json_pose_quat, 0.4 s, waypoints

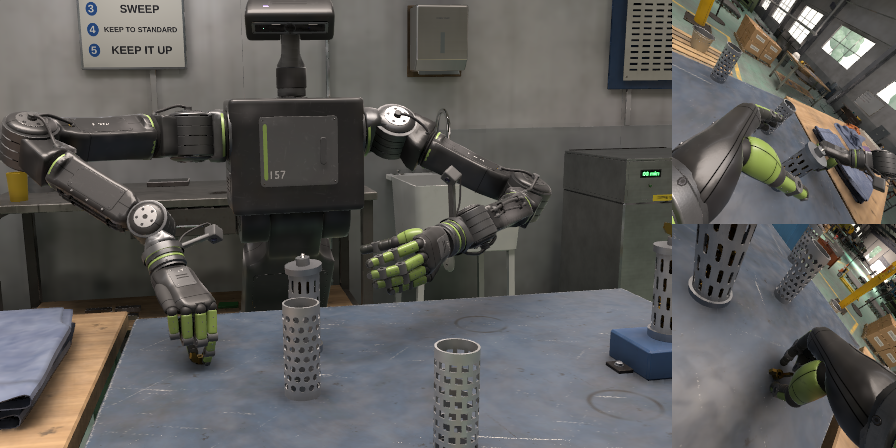R 462 -228 16, 5 2 -100, 90 43 6, 16, tips 15 25 125, 15 68 126, 6 43 75, -10 40 66, -21 39 60. L 465 46 150, -17 -96 -20, -98 18 1, 96, tips 15 12 123, 21 -106 124, 4 -106 125, -13 -107 122, -28 -104 102. Base. Camera 1477 -245 394, -96 22 -18, 23 97 -1
{"right": {"position": [0.462, -0.228, 0.016], "rotation": [0.017, 0.534, 0.845, 0.025], "gripper": 0.016, "thumb": [0.015, 0.025, 0.125], "index": [0.015, 0.068, 0.126], "middle": [0.006, 0.043, 0.075], "ring": [-0.010, 0.040, 0.066], "little": [-0.021, 0.039, 0.060]}, "left": {"position": [0.465, 0.046, 0.150], "rotation": [0.487, 0.502, -0.592, 0.401], "gripper": 0.096, "thumb": [0.015, 0.012, 0.123], "index": [0.021, -0.106, 0.124], "middle": [0.004, -0.106, 0.125], "ring": [-0.013, -0.107, 0.122], "little": [-0.028, -0.104, 0.102]}, "base": [0.000, 0.000, 0.000]}

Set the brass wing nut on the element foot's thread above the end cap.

{"right": {"position": [0.461, -0.228, 0.016], "rotation": [0.017, 0.534, 0.845, 0.026], "gripper": 0.010, "thumb": [0.015, 0.032, 0.125], "index": [0.015, 0.063, 0.126], "middle": [0.006, 0.044, 0.074]}, "left": {"position": [0.464, 0.046, 0.151]}}
